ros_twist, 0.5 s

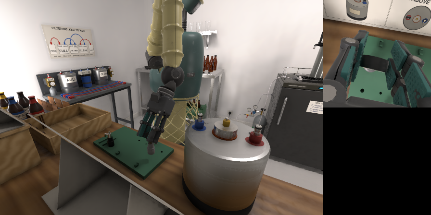R 699 -430 934, 30 -51 -81, -86 -50 -1, 38. Camera 1137 -520 1219, -88 28 -38, 31 95 -1

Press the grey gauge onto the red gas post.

twist: {linear: {x: 0.060, y: 0.064, z: 0.214}, angular: {x: 0.00, y: 0.00, z: 0.11}}
gripper: {position: 0.028}
